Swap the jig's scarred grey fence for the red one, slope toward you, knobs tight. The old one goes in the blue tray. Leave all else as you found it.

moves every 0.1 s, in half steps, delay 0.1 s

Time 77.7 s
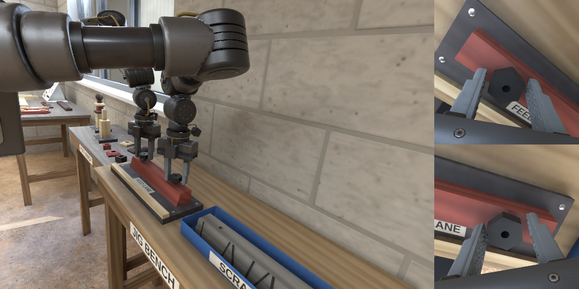C517 R475584413500600500597500474046e498491362 L439583455500600500594500467047e402474485

R498498501500384500500 L501500502500382500500
R500498500500382500500 L500500500500382500500
R500498500500382500500e496486505 L500500500500384500500
R500500500500382500500 L500500500500382500500
R500500500500382500500e494480506 L500500500500382500500
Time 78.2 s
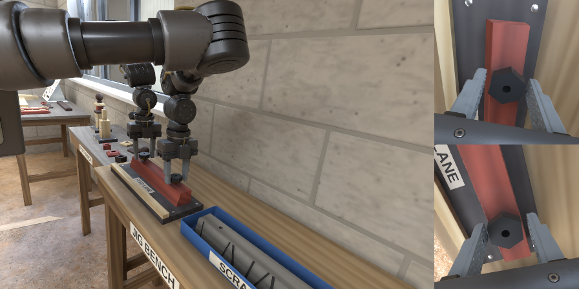C517 R475584413500600500574500567046e497488363 L439583455500600500579500561047e401480490

R500500500500382500500 L500500500500382500500
R500498500500384500500 L500500500500384500500
R498500501500382500500 L500500500500382500500
R500500500500384500500e493484504 L500500500500384500500e499516510
R500500500500382500500 L500500500500382500500
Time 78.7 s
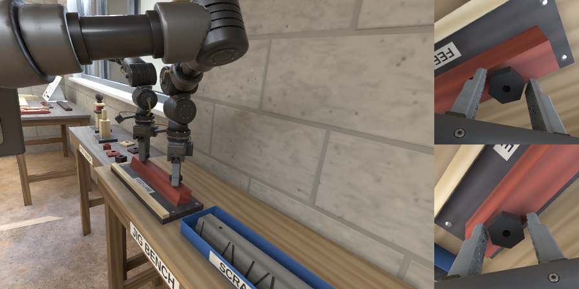C517 R475584413500600500483500599046e496484364 L439583455500600500490500600047e400487493

R500498500500382500500 L499500498500382500500
R499498498500382500500e495484503 L497500499500382500500e501508502
R500498500501384502500 L500500500500384500500e500498500
R500500500501384502500 L500500500500384500500
R500500500500382500500 L500500500500382500500e500500500
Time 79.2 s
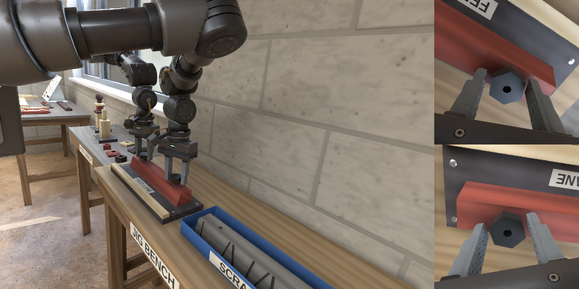C517 R475583413500600500408500538046e495480366 L439583455500600500411500545047e400489494

R500500500500382500500 L498500501500382500500e501496497
R498498501500382500500e500498500 L500500500498382501500
R499500498500382500500 L499500498498382501500e500500500
R500500500500382500500 L500500500500382500500e500498500
R500500500500382500500 L500500500500382500500e500502500
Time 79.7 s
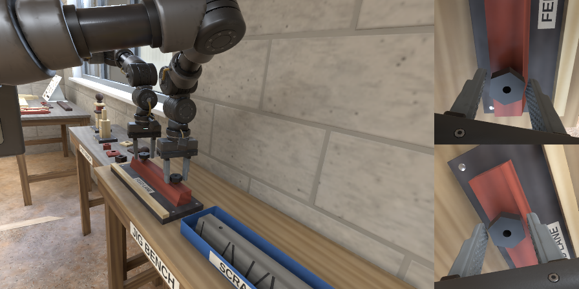C517 R475583413500600500418500443046e494478366 L439584455500600500414500448047e400490494

R500498500501382502500e505508492 L500500500500384500500e502496499
R500498500501384502500 L498500501500384500500
R500500500500408500500 L500500500500406500500e500502500
R502500499500450500500 L500500500500450500500
R498500501500484500500
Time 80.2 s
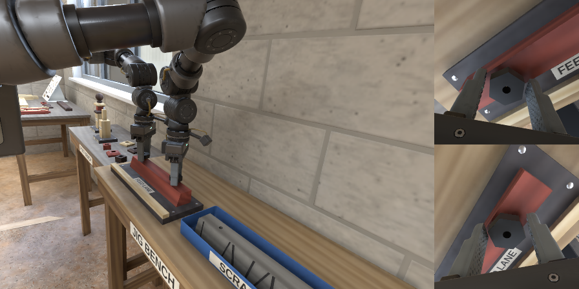C517 R475583413500600500500500400046e494478366 L439584455500600500493500400047e400490494

hold
L499500498500500500500
hold
hold
R500500500500500500460 L500500500500500500460
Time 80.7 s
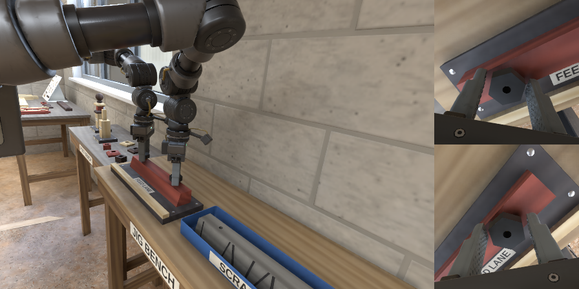C517 R475583413500600500507500400046e494478366 L439584455500600500500500400047e400490494

R499500498500500500460 L500500500500500500460
R499500498500500500460 L500500500500500500460
R500500500500500500466 L500500500500500500490
R500500500500508500500 L500500500500508500490
R500500500500544500500 L500500500500544500490
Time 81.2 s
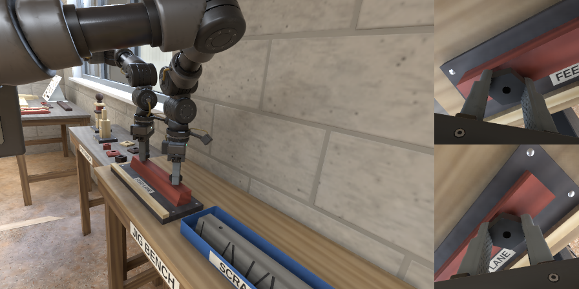C517 R475583413500600500507500400033e494478366 L439584455500600500500500400034e400490494

R500500500500586500500 L500500500500586500500
R500500500500612500500 L500500500500612500500
R500500500500618500500 L500500500500618500500e503474489
R500500500500618500500 L500500500500618500500
R500500500500618500500e503510498 L500500500500618500500
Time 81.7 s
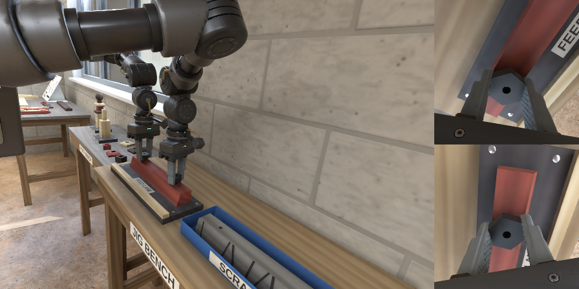C517 R475583413500600500443500418033e495481365 L439584455500600500437500422034e400487493

R501500502500618500500 L500500500500618500500
R501500502500618500500 L500500500500620500500
R501500502500618500500 L500500500500618500500e504474483
R501500502500618500500 L500500500500618500500
R501500502500616500500 L500500500500616500500
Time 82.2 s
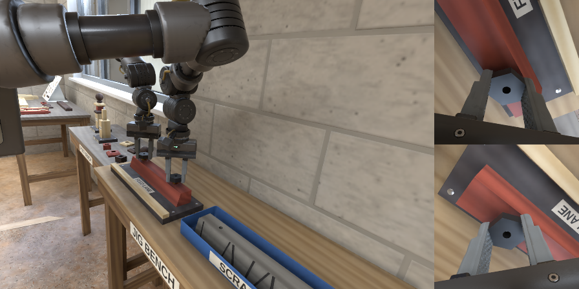C517 R475583413500600500400500505033e497485364 L439584455500600500401500512034e401481490

R501500502498618501500e503510498 L500500500500618500500
R503500501498618501500 L500500500500618500500
R503500501500618500500 L500500500500616500500e505474478
R503500501500616500500 L500500500500616500500
R503500501500616500500 L500500500502618499500e502492492
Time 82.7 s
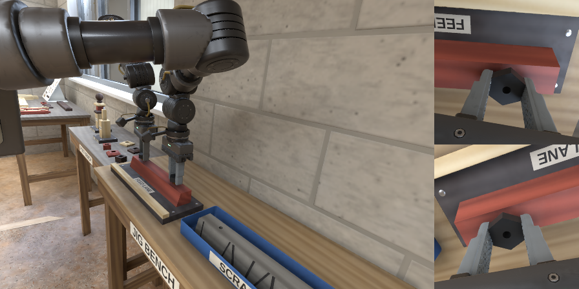C517 R475583413500600500450500587033e497488363 L439584455500600500457500590034e402475486

R503500501500618500500 L500500500502618499500
R503500501500618500500e502502496 L500500500500618500500e499506506
R504500500501620502500e497484499 L500500500500618500500
R504500500500620500500 L502500499499618498500e499504503
R503500498500618500500 L500500500500618500500e500500500
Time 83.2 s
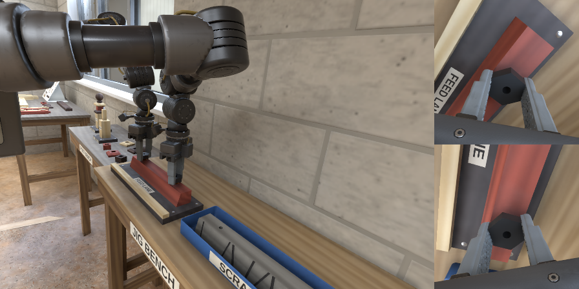C517 R475584413500600500546500589033e498489363 L439584455500600500553500585034e402474485

R503500498500616500500 L502500499500618500500
R503500498500618500500e501500497 L500500500499618498500e499502503
R503500498500618500500e498490501 L500500500499616498500
R502500499500618500500 L500500500500618500500e498508508
R502500499500610500500 L500500500500610500500
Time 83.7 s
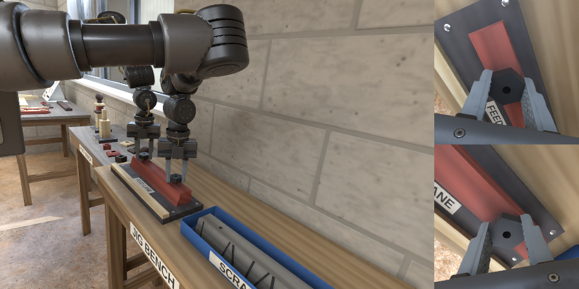C517 R475584413500600500600500508033e498489363 L439584455500600500600500501034e402474484

R501500497500574500500 L500500500499574498500
L500500500500532500500
hold
hold
R501500497500500500513 L500500500500500500513
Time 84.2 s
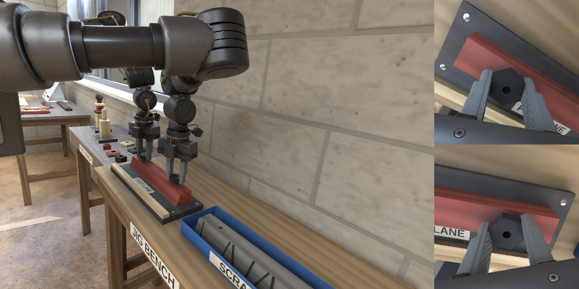C517 R475584413500600500590500457033e498491362 L439584455500600500587500450034e402474484

hold
hold
hold
R498500501500492500500 L500500500499492498500
R500500500500454500500e496488505 L500500500499454498500
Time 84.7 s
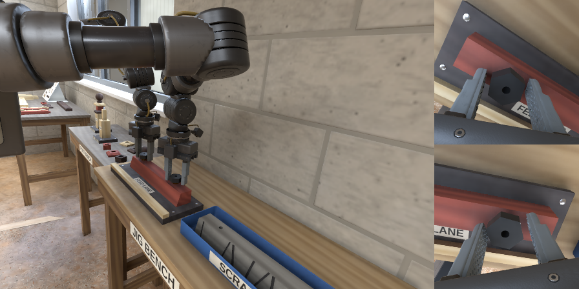C517 R475584413500600500590500457046e498491362 L439584455500600500587500450047e402474484

R500500500500412500500 L500500500500414500500
R500498500500388500500 L500500500500390500500
R498498501500384500500 L500500500500384500500
R498500501500384500500e496484505 L500500500500382500500
R500500500500384500500 L499500498500384500500
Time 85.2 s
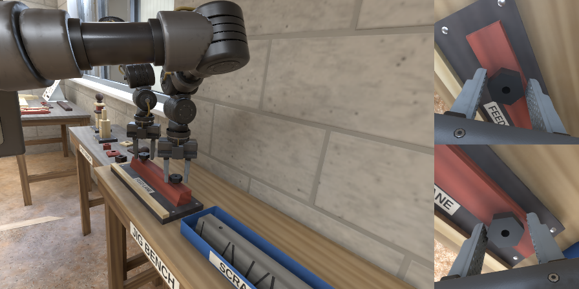C517 R475584413500600500597500525046e497488363 L439584455500600500599500516047e401478488

R500500500500384500500 L499500498500384500500
R500498500500382500500e497482502 L500500500500382500500
R500500500500382500500 L500500500500382500500
R500500500500384500500 L500500500500384500500e497518511
R500500500500382500500 L500500500500382500500
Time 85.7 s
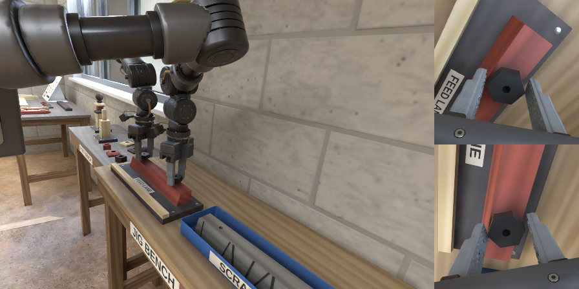C517 R475584413500600500532500595046e496484364 L439584455500600500539500592047e401484492

R500498500502384499500 L500500500500384500500
R500500500500382500500e495482503 L499500498500382500500
R500500500500384500500 L500498500500384500500
R498500501500382500500 L500500500500382500500e499510503
R500498500500382500500 L500500500500382500500e501494497
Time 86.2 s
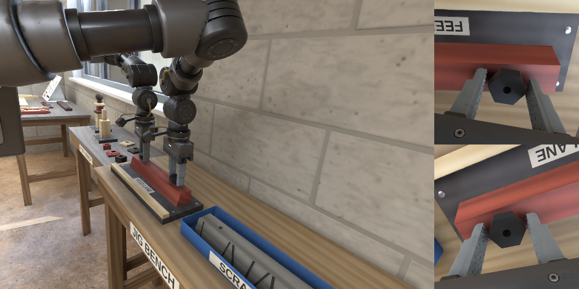C517 R475584413500600500437500578046e495481366 L439584455500600500444500583047e400490494

R499500498500382500500 L499500498500382500500
R499500498500382500500 L500498500500382500500e500498500
R500500500501382502500e502502499 L500500500500382500500e499496498
R501498502500380500500 L499500503500382500500
R500500500500382500500 L500500500500382500500e500502500
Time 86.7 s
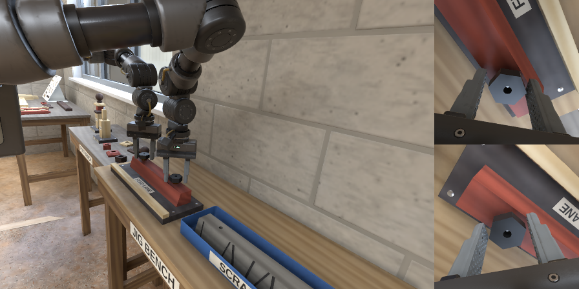C517 R475584413500600500401500488046e494478367 L439584455500600500400500496047e400489494

R500500500500382500500 L500500500500382500500e500498500
R499500498500384500500e504508495 L499500498498384501500
R500500500500384500500 L497500499498382501500e501496497
R500500500500384500500 L500500500500384500500
R500498500500388500500 L500498500500390500500e500502500
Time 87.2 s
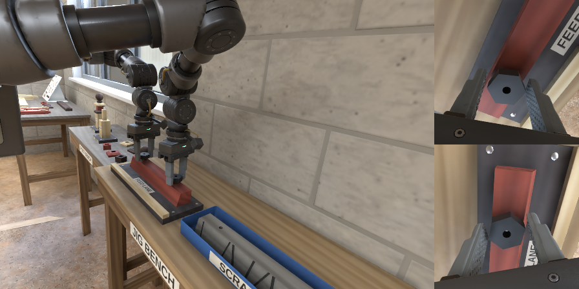C517 R475584413500600500457500410046e494479366 L439584455500600500450500414047e400490494

R499498498500426500500 L500500500500426500500
R498500501
hold
R500500500500500500500
hold
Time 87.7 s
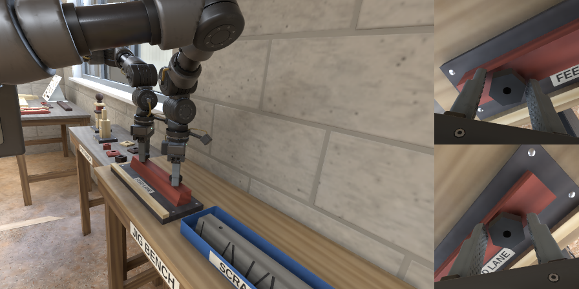C517 R475584413500600500509500400046e493477367 L439584455500600500501500400047e400491494

R500500500500500500460 L499498498500500500460
R500500500500500500460 L497498499500500500460
R500500500500500500460 L500500500500500500460
R500500500500500500490 L500500500500500500460
R500500500500500500490 L500500500500500500466
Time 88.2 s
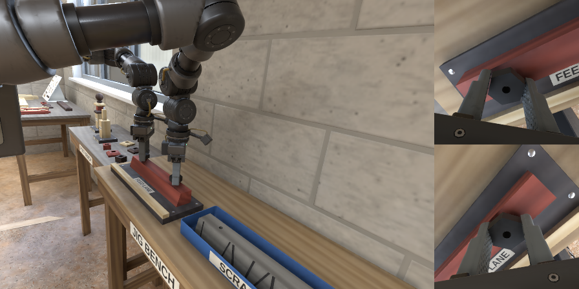C517 R475584413500600500509500400033e493477367 L439584455500600500500500400034e400491494

R500500500500500500490
R500500500500524500500 L500500500500524500500
R500500500500568500500 L500500500500566500500
R500500500500602500500 L500502500500602500500e504482491
R500500500500616500500 L500502500500616500500
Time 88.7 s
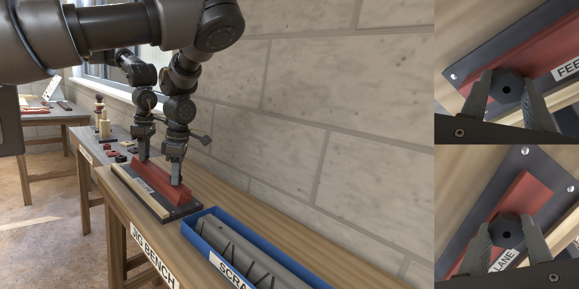C517 R475584413500600500490500400033e494478367 L439584455500600500482500402034e400490494

R500500500500616500500 L500502500500618500500
R500500500500618500500e506512494 L500502500500618500500e503476489
R500500500500618500500 L500502500500618500500
R501500502500618500500 L500502500500618500500
R501500502500618500500 L500502500500618500500e503476486
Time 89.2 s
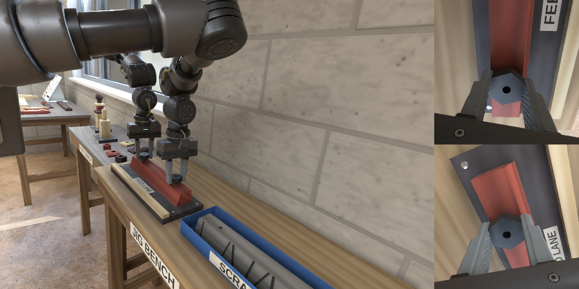C517 R475584413500600500411500454033e495481365 L439584455500600500408500462034e401484492

R501500502500618500500 L500502500500618500500
R501500502500618500500e504510495 L500502500500618500500
R501500502500618500500 L500502500500618500500
R503500501500616500500 L500502500500616500500
R503500501500616500500 L500502500500616500500e505474481
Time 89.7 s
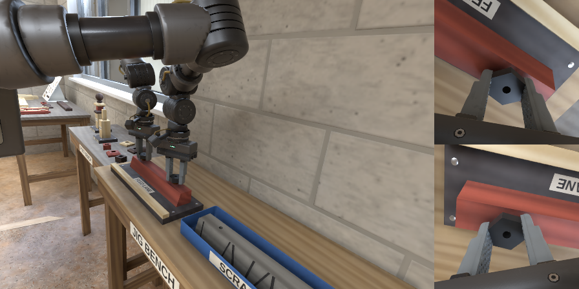C517 R475584413500600500414500551033e497485364 L439584455500600500419500558034e401479489

R503500501500618500500 L500502500500618500500
R503500501500618500500e504512495 L500502500500618500500
R503500501500618500500 L500502500500616500500e501498497
R503500501500618500500 L500502500500618500500
R504500500500618500500 L500502500500616500500e500508504
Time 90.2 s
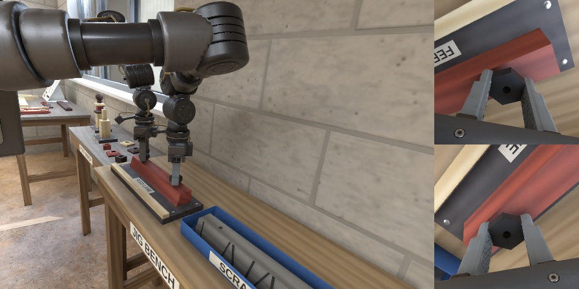C517 R475584413500600500497500600033e498489363 L439584455500600500505500600034e402474485

R504500500500618500500e502506496 L500502500500618500500
R504500500500618500500e497488502 L500502500500618500500e499506506
R503500498500618500500 L500502500500620500500
R503500498500618500500e501500497 L500502500500616500500e499504503
R503500498500618500500 L500502500500618500500e501504502
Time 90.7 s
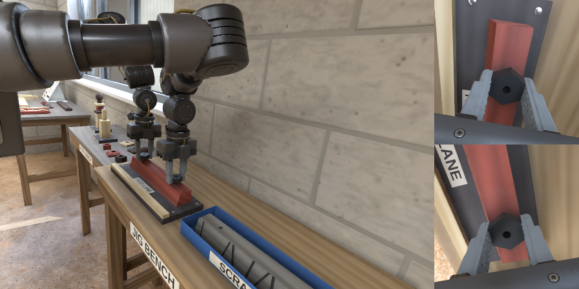C517 R475584413500600500582500557033e498489363 L439584455500600500587500549034e402474485

R502500499500616500500e500500500 L500502500499616498500
R502500499500616500500e498490501 L500502500499616498500
R502500499500594500500 L500502500500594500500
R501500497500550500500 L500502500500550500500
R501500497500516500500 L500502500499516498500
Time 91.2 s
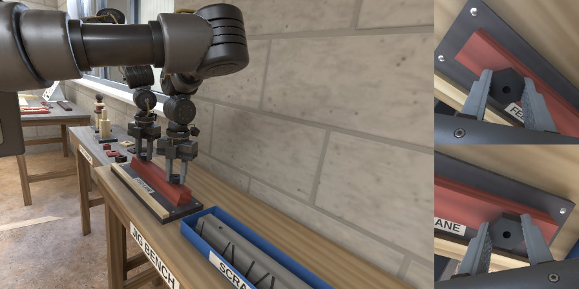C517 R475584413500600500594500465033e498489363 L439584455500600500590500457034e403472483

hold
R501500497500500500500
R500500500 L500500500500500500500
hold
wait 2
R500500500500500500513 L500500500500498500513
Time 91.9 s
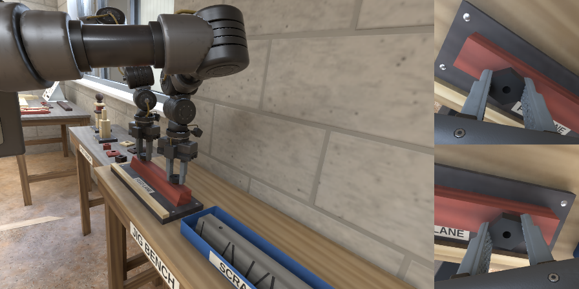C517 R475584413500600500591500458033e498490363 L439584455500600500587500450034e403472482

hold
hold
L500500500500500500500
R499500498500496500500 L500498500500498500500
R499500498500462500500 L500500500500464500500
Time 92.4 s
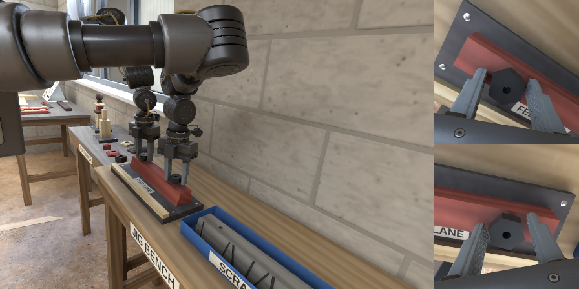C517 R475584413500600500591500458046e498490363 L439584455500600500587500451047e403472482

R499500498500420500500 L502500499499420498500
R500500500500392500500e498488501 L500502500499390498500
R500500500500384500500 L498502501500384500500
R500498500500382500500e494482506 L500500500500384500500
R500500500500382500500 L500500500500382500500
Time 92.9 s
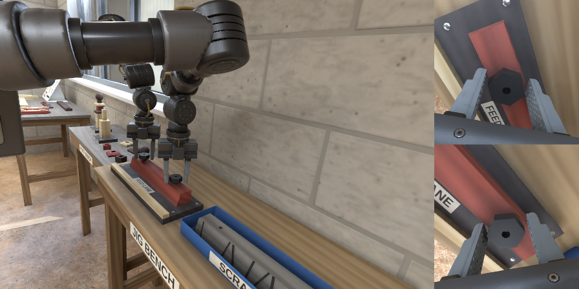C517 R475584413500600500595500531046e497488363 L439584455500600500597500523047e402476486

R500500500500384500500 L500500500500384500500e497520514
R500500500500384500500 L499500498500382500500
R500498500500384500500e494482506 L500500500500384500500
R500500500500380500500 L500500500500382500500
R500500500500382500500 L500500500500384500500
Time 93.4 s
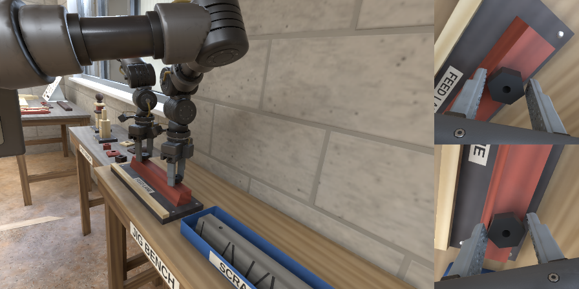C517 R475584413500600500524500597046e496484364 L439584455500600500533500595047e401481490

R500500500500384500500e494484506 L500500500500384500500
R500500500500382500500 L500500500500382500500
R500500500500382500500 L500500500500382500500e498518508
R500498500500384500500 L499500498500382500500
R500498500501382502500e493482504 L500500500500382500500
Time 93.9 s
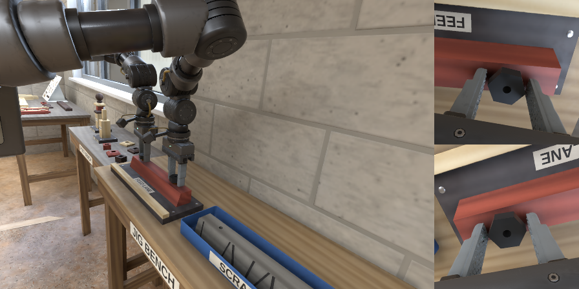C517 R475584413500600499431500572046e495481366 L439584455500600500438500578047e400487493

R499500498501382502500 L499500498500384500500
R500500500500382500500e501502497 L500500500500382500500e501500502
R500500500502382499500 L498500501500382500500
R500500500500384500500 L500498500500382500500e500502500
R499500498500382500500 L499500498500382500500e500498500
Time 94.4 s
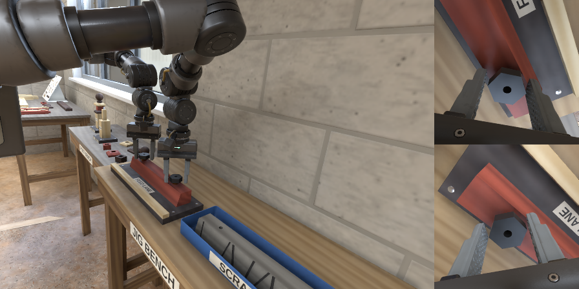C517 R475584413500600500402500481046e494479366 L439584455500600500401500490047e400490494

R498498501500382500500e502504499 L500500500500382500500e501496497
R498498501501382502500 L500500500498382501500e500498500
R500500500501382502500 L500500500498382501500e498494501
R502500499500380500500 L500500500500382500500
R500500500500386500500 L500500500500386500500
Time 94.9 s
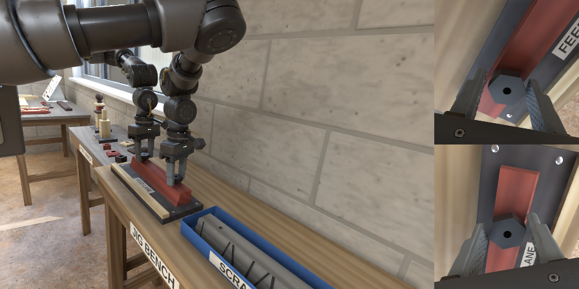C517 R475584413500600500464500407046e494478366 L439584455500600500456500410047e400490494

R498500501500418500500 L500498500500418500500
L498500501500460500500
R500500500500492500500
hold
hold
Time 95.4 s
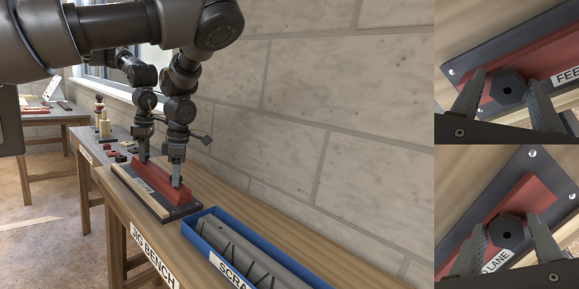C517 R475584413500600500510500400046e493477367 L439584455500600500501500400047e400493495

R500500500500500500460 L499500498500500500460
R500500500500500500460 L500500500500500500460
R499500498500500500460 L500500500500500500460
R499500498500500500466 L500500500500500500463
hold
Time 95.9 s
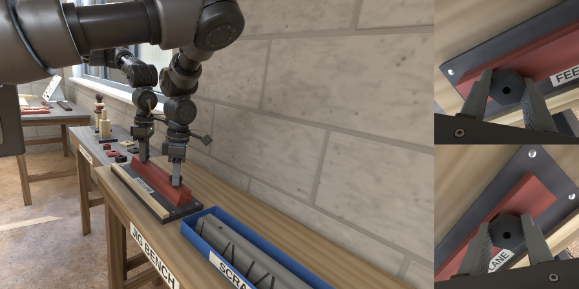C517 R475584413500600500510500400033e493477367 L439584455500600500501500400034e400493495

hold
R497500499500518500500 L500500500500518500500
R497500499500558500500 L500500500500558500500e501482494
R498500501500596500500 L500500500500596500500
R498500501500614500500 L500500500500614500500
R498500501500618500500 L500500500500618500500
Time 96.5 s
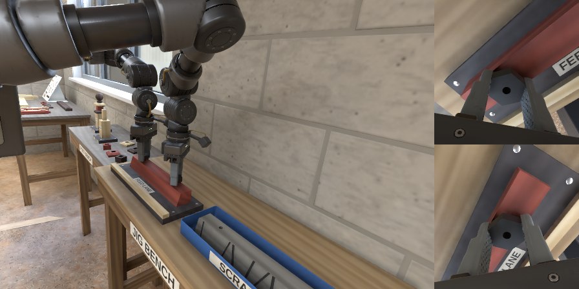C517 R475584413500600500476500403033e494478367 L439584455500600500468500405034e400490494

R498500501500620500500e505512497 L500500500500618500500e503476489
R498500501500618500500 L500500500500618500500
R499500503500620500500 L500500500500620500500e503470486
R499500503500620500500 L500500500500618500500
R501500502500618500500 L500500500500616500500
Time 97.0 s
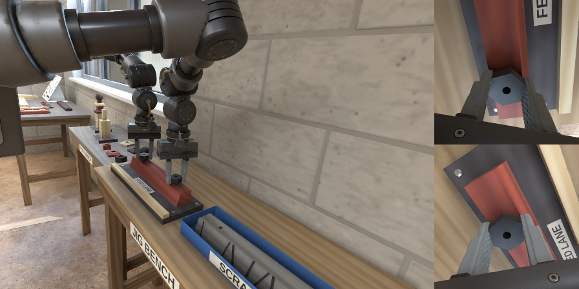C517 R475584412500600500405500468033e495482365 L439584455500600500403500477034e401485492

R501500502500618500500e503512498 L500500500500616500500
R502500503500616500500 L500500500500618500500
R502500503498616501500 L500500500500618500500e505472481
R504500502498618501500 L500500500500616500500
R504500502500620500500 L500500500500616500500
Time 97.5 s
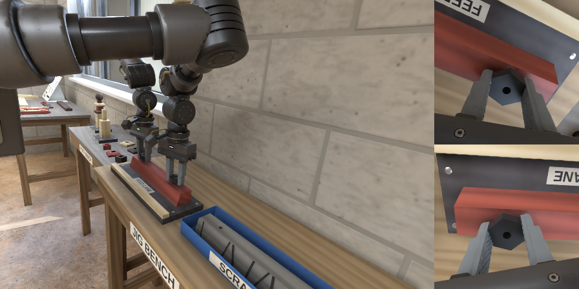C517 R475584413500600500422500563033e497485364 L439585455500600500428500570034e401479488

R504500502500620500500e504512495 L500500500500618500500
R504500502500618500500 L500500500500618500500
R504500500500618500500 L500500500500618500500e501494494
R504500500500618500500 L500500500500618500500
R504500500500620500500 L500500500500618500500e499504506
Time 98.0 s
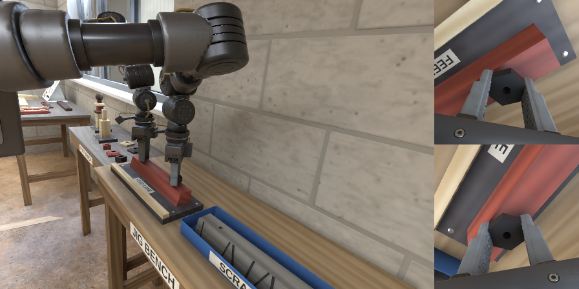C517 R474584413500600500512500599033e498489363 L439585455500600500520500598034e402474485

R504500500500618500500e502506496 L500500500500618500500
R503500498500616500500e498488501 L500500500500616500500e499506506
R503500498500618500500 L500500500500616500500
R503500498500618500500e502500496 L500500500500616500500e499502503
R503500498500618500500 L500500500500618500500e498500501
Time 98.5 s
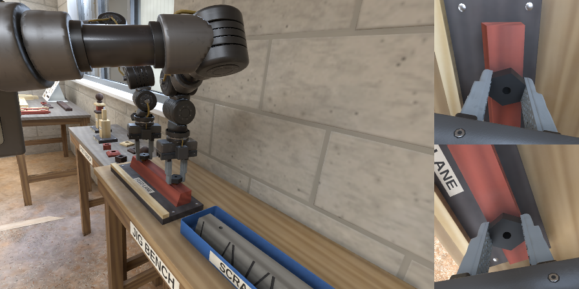C517 R475584413500600500590500543033e498490363 L439585455500600500594500535034e402475485

R502500496500618500500 L500500500500618500500
R501500497500602500500e501500497 L500500500500602500500
R501500497500562500500 L500500500500560500500
L500500500500522500500
hold
